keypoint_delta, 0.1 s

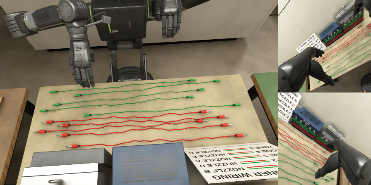R -196 555 392, 0 100 0, 6 0 -100, 96, tips 15 -12 123, 21 106 124, 4 106 125, -13 107 122, -28 104 102. L 91 490 571, 0 100 0, -6 0 100, 96, tips 15 12 123, 21 -106 124, 4 -101 125, -13 -105 122, -28 -104 102. Base. Camera 887, -2 88 47, 100 2 0

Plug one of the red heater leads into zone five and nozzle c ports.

R500500500 L500500500501499479499499522i495500500m501554463r501559471l506552495 B500500500
